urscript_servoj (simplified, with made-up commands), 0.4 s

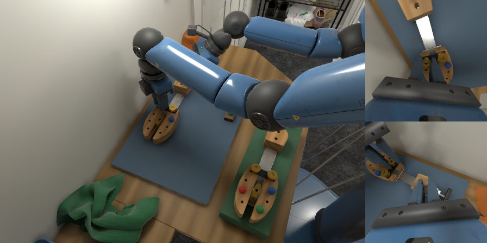R joints -10 5 95 20 -59 152, 594 -59 73, 59 40 -70, 56 -83 0, 13. L joints -15 34 62 0 -96 74, 617 72 66, 0 -1 -100, -86 51 -1, 20. Torso joints 803. Base. Camera 320 488 672, 28 -51 -82, -91 -40 -6
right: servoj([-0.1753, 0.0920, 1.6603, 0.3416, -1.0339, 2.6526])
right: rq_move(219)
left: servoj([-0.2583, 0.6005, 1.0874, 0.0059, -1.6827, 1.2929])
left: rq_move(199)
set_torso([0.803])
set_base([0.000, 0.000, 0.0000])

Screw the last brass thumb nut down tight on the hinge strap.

right: servoj([-0.1757, 0.0934, 1.6502, 0.3390, -1.0332, 2.6515])
left: servoj([-0.2575, 0.6076, 1.0744, 0.0075, -1.6839, 0.4128])
left: rq_move(254)
